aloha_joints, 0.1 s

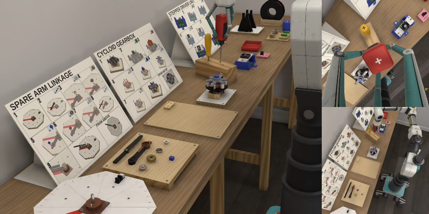R joints 97 75 -82 112 -95 100 24, 460 -372 199, 12 -14 -98, -97 -21 -9, 37, tips 0 -27 197, 36 6 200, 1 12 195. Torso joints 338. Camera -207 1316 770, 46 -77 -44, -87 -48 -6
[1.693, 1.310, -1.435, 1.955, -1.665, 1.741, 0.411, 0.21, 0.000, -0.027, 0.197, 0.036, 0.006, 0.200, 0.001, 0.012, 0.195, 0.338]

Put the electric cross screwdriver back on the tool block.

[1.688, 1.302, -1.436, 1.966, -1.668, 1.739, 0.430, 0.13, -0.001, 0.007, 0.185, -0.020, -0.021, 0.174, 0.024, -0.010, 0.179, 0.338]
